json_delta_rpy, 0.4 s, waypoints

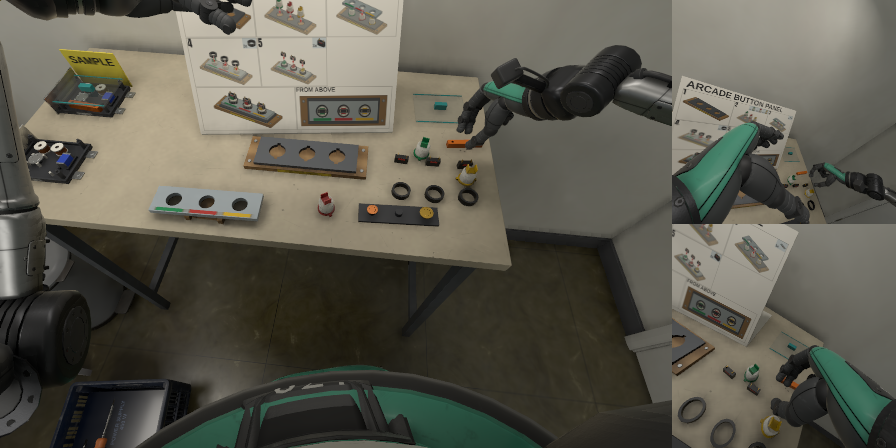R 509 -315 97, 3 24 -97, 99 -11 1, 24, tips 15 27 124, 23 66 125, 6 66 125, -10 40 66, -21 39 59. L 517 42 337, -20 -91 -36, -98 19 7, 96, tips 15 12 123, 21 -106 124, 4 -106 125, -13 -107 122, -28 -104 102. Base. Camera 106 -10 523, 50 -8 -86, -14 -99 1

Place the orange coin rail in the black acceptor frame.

{"right": {"position": {"x": 52.8, "y": -65.5, "z": -30.9}, "rotation": {"roll": -2.6, "pitch": -0.1, "yaw": 0.3}, "thumb": {"thumb_x": 0.1, "thumb_y": 0.0, "thumb_z": 0.0}, "index": {"index_x": 0.0, "index_y": 0.3, "index_z": 0.0}, "middle": {"middle_x": 0.0, "middle_y": 0.6, "middle_z": 0.0}, "ring": {"ring_x": -0.1, "ring_y": -0.1, "ring_z": -0.2}, "little": {"little_x": 0.3, "little_y": 0.0, "little_z": 0.1}}, "left": {"position": {"x": 0.1, "y": -0.3, "z": 0.0}}}
